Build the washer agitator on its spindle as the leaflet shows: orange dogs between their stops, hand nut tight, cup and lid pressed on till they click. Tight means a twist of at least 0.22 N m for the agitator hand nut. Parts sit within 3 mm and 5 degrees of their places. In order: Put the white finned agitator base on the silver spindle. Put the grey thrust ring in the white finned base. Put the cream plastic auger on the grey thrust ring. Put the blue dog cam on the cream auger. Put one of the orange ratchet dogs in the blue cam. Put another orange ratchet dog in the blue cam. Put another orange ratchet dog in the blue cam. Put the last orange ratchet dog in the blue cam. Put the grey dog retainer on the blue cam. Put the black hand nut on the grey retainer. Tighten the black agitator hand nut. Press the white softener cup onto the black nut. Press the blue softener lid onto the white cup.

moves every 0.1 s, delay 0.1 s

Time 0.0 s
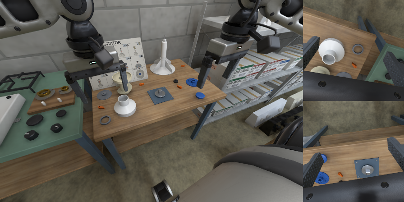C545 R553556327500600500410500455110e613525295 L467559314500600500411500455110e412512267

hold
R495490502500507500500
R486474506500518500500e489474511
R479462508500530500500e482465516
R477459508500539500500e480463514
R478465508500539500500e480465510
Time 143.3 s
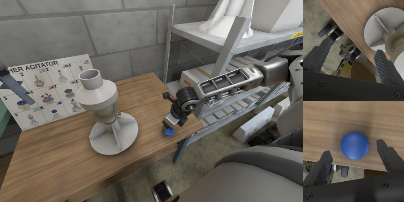C545 R522617323485598514569500572076e596533315 L426548282500600501545499589075e384500223

L484516478
L492508490
hold
hold
R500510500
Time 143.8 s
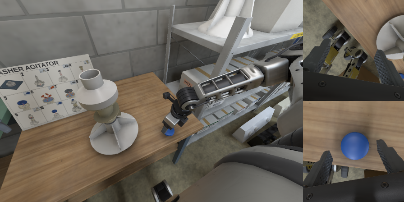C545 R522617323485598514570500572076e596533315 L418555272500600500545500589075e380507211

R500520500501499500500
R500523500
R500520500e496512502
R500512500
R500504500
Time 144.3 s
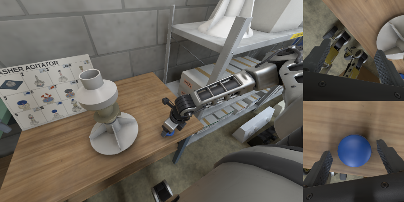C545 R522625323485598515569499572076e593537316 L418555272500600500545500589075e380506211

hold
hold
R500500500500501500460
R500500500500501500460
R500500500500500500460
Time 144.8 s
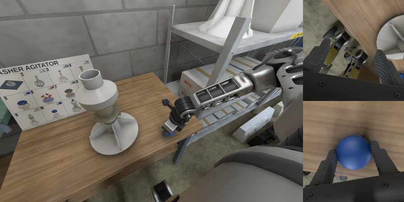C545 R522627323485598515570499572056e593538316 L418555272500600500545500589075e380507211

R500500500500499500490
R500492500500499500490
R500478500500500500490
R495463501500498500500
R487452500500494500500
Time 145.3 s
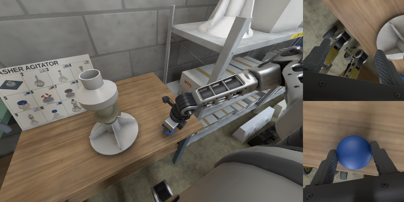C545 R522621323485598515569499572056e595536315 L418555272500600500545500589075e380507211

R480446499500492500500
R475443499500491500500e488478508
R471442499499490500500e481474512
R469443499499490500500e476475513
R468444499500490500500e474473512
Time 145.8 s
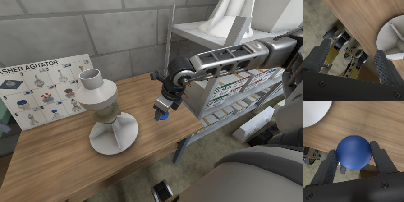C545 R509591323482598512556500583056e591526318 L418555272500600500545500589075e380507211

R468445499500489500500
R466445499500489500500
R465446499500488500500
R464447499500488500500
R462448499500487500500e463473503
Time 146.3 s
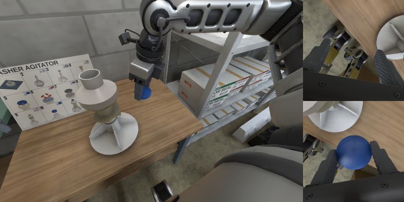C545 R491560322481598508538500593056e576511323 L418555272500600500545500589075e380506211

R460450499500486500500e460475501
R459451499500486500500e457477498
R457455499500486500500e455480496
R454460499500485501500e452483493
R457476499500486501500
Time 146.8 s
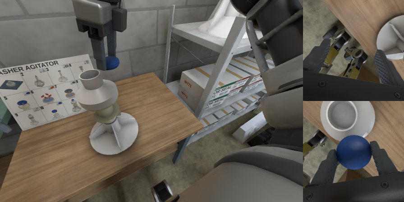C545 R469534321480598502512500599056e553498323 L418555272500600500545500589075e380507211

R465497499501488501500
R477515500501491501500
R488527500500494500500
R496525500500497500500
R499513500
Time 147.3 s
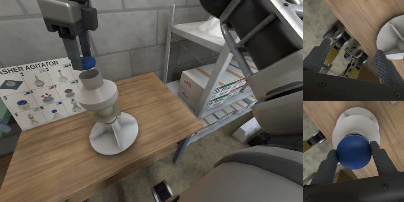C545 R455537321480598499494500600056e537499322 L418555272500600500545500589075e380506211

hold
hold
R501505501501500501500
R501509501
R501511501501500501500
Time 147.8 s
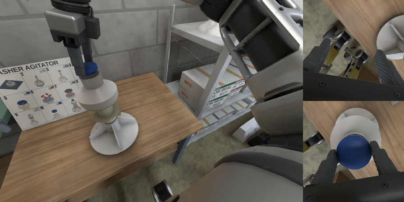C545 R455541321478598500493499600056e538501323 L418555272500600500545500589075e380506211

R500510500
R500511500
R500510500
R500510500
hold
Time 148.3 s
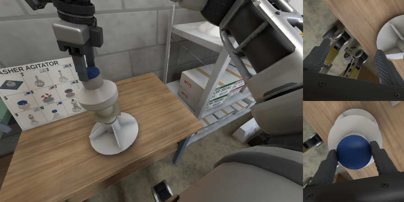C545 R455544321477597501493498600056e539503325 L418555272500600500545500589075e380507211

hold
R500503501
R500498501
R500497500
hold
hold
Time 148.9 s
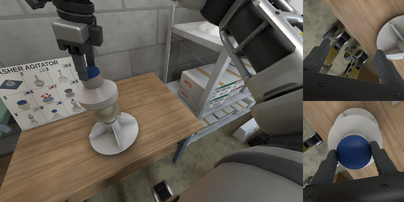C545 R455544321478597500493498600056e539502324 L418555272500600500545500589075e380506211

hold
R500498500500500500520
hold
hold
R500500500
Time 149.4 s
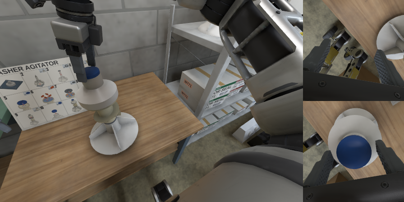C545 R455543321478597500493498600076e538502324 L418555272500600500545500589075e380506211

R500498500
R502485500
R508473500
R524471500
R542478500
